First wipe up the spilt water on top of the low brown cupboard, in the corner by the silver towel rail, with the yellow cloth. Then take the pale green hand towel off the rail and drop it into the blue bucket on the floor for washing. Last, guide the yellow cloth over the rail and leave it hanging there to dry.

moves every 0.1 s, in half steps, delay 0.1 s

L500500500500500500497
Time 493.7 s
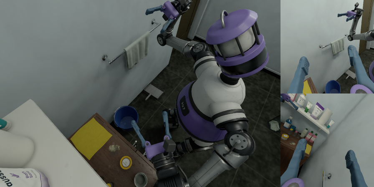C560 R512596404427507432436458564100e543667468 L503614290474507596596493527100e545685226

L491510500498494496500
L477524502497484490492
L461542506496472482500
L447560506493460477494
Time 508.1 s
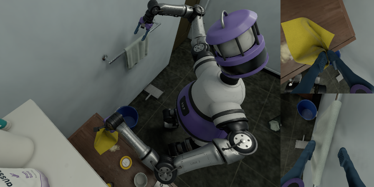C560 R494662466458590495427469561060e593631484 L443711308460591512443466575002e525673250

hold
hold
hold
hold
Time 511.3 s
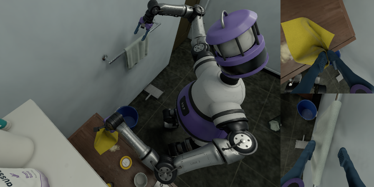C560 R494662466458590495427469561060e593631484 L443711308460591512443466575002e525673250

hold
hold
hold
hold
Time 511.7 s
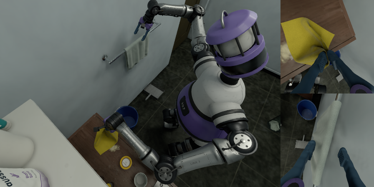C560 R494662466458590495427469561060e593631484 L443711308460591512443466575002e525673250

hold
hold
hold
hold
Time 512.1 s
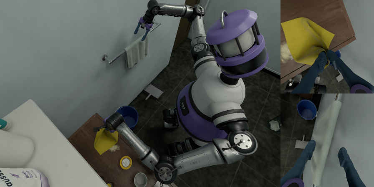C560 R494662466458590495427469561060e593631484 L443711308460591512443466575002e525673250

hold
hold
hold
hold
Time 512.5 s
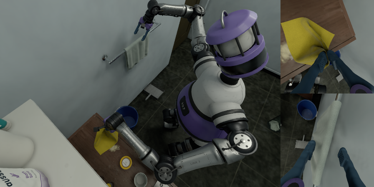C560 R494662466458590495427469561060e593631484 L443711308460591512443466575002e525673250

hold
hold
hold
hold
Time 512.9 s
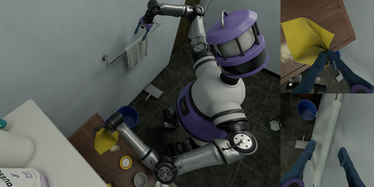C560 R494662466458590495427469561060e593631484 L443711308460591512443466575002e525673250

hold
R494516496500500500495
R488534495502500499489
R484544494
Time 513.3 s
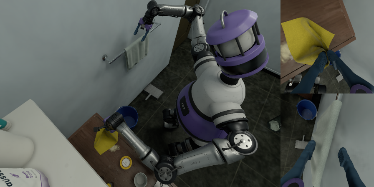C560 R493664465458590495427469561060e593631484 L443711308460591512443466575002e525673250

R482546495500500500487
R482542495
R484534499501500502485
R489520501
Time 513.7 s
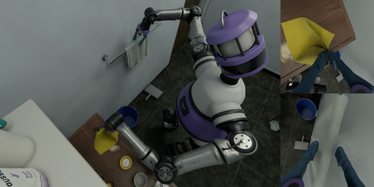C560 R488675464458591495427469560031e589633485 L443711308460591512443466575002e525673250

R496508500500500500486
R499504498
R504506494
hold
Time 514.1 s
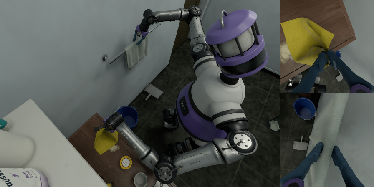C560 R487676465457590496427468561021e589633485 L442711308460591511443466575002e525673250

R505500493499498498495
R507494492
R509488491499500498490
R510480488
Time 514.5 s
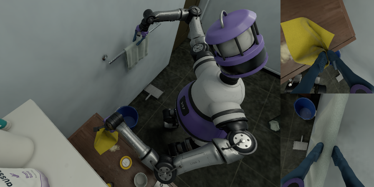C560 R487676465458590496427469561020e589633485 L442711308460591511443466575002e525673250

R512472488
R515464486 L503496496500500500500
R517458485
R515462486500498500490
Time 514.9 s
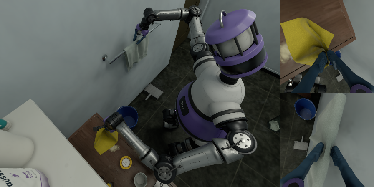C560 R489670463457590496427469561011e589633485 L443710308460591511443466575002e524673251

R506472495500500500494
R506468495 L499502503
R510464493
R506476495
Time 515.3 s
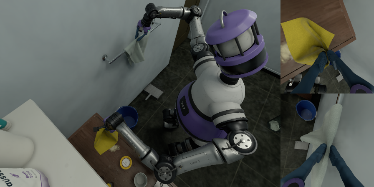C560 R491663461457590496427468561005e589633485 L443711308461591511443466575002e524673251

hold
R500500500499500498490
hold
hold
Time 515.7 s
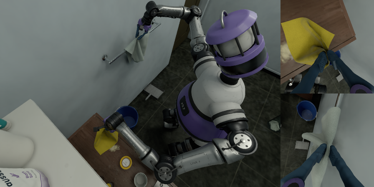C560 R491662461458591495427469561004e589633485 L443711308461591511443466575002e524673251

hold
hold
hold
hold
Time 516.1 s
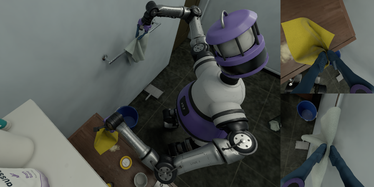C560 R491662461458591495427469561004e589633485 L443711308461591511443466575002e524673251

hold
hold
hold
R501476493496502502500
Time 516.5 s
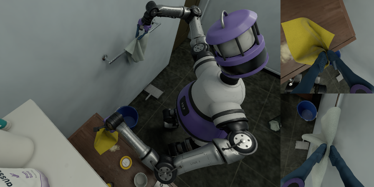C560 R491662461458591495427469561004e589633485 L443711308461591511443466575002e524673251

R501450484493504503500
R501426475489506505500
R501410470487510504500
R501404466485510505500
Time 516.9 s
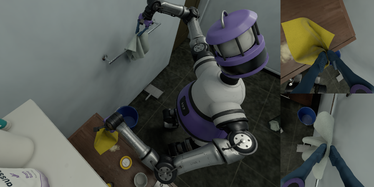C560 R491649457455589491430471565004e586635485 L443711308461591511443466575002e524673251

R499404461485512505500e404544489
R494408452483512506500e388532481 Le500500500
R491416440483512506500e398506474 Le500502500
R486424425483512506500e418480473 Le500502500
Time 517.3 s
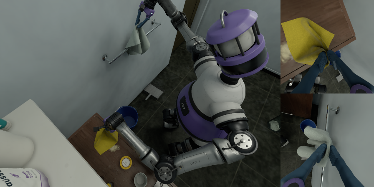C560 R491629448450585484437478575004e566643482 L443711308461591511443466575002e524673251

R480432409481514507500e439462474
R473448395479514508500e450458475
R466462385478514509500e451464473
R464476380480514510500e443474465
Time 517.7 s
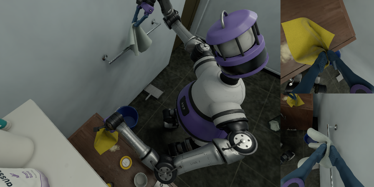C560 R485614423443579477448488585004e547634474 L443710308461591511443466575002e524673251

R464490380480512510500
R465510382479512508500
R466532390478514506500
R472568411488508499500
